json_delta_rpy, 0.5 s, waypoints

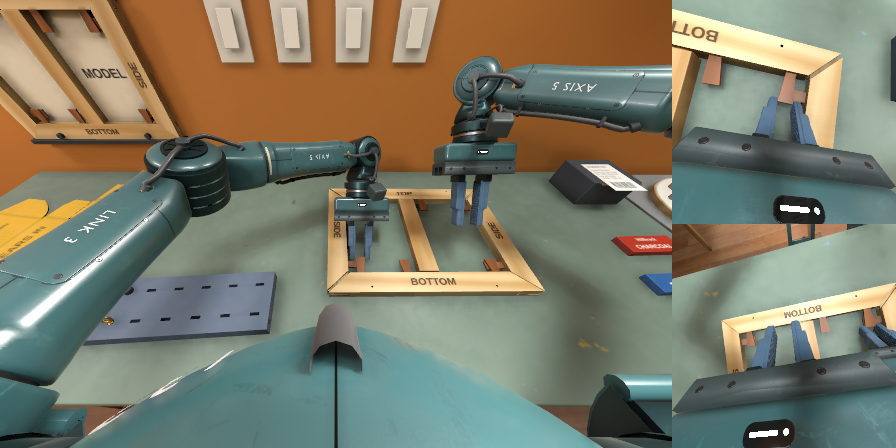R 379 -225 940, -59 -2 -80, -2 100 -1, 22. L 394 -51 816, -62 0 -78, 1 100 0, 20. Base. Head 0 47. Camera 109 0 1215, 68 0 -73, 0 -100 0

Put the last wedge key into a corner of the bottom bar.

{"right": {"position": {"x": 0.1, "y": -0.1, "z": 0.0}, "rotation": {"roll": 0.0, "pitch": 0.0, "yaw": 0.1}}, "left": {"position": {"x": -1.6, "y": -0.2, "z": 0.0}, "rotation": {"roll": -0.1, "pitch": 0.1, "yaw": 0.0}, "grip": 0.28}, "base": {"forward": 0.0, "left": 0.1, "turn_left": 0.0}}
